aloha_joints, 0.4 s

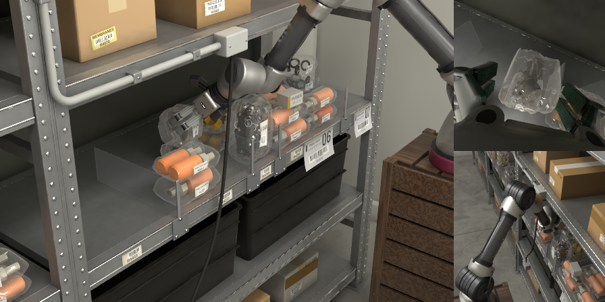R joints 59 38 110 -130 21 147, 622 -726 921, 12 -73 -67, -99 -15 0, 112. Camera 1871 468 1692, -69 -57 -45, -64 77 -1
[1.028, 0.663, 1.926, -2.268, 0.373, 2.573, 1.00]

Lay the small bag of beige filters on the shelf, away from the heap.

[1.028, 0.661, 1.928, -2.266, 0.373, 2.571, 0.46]
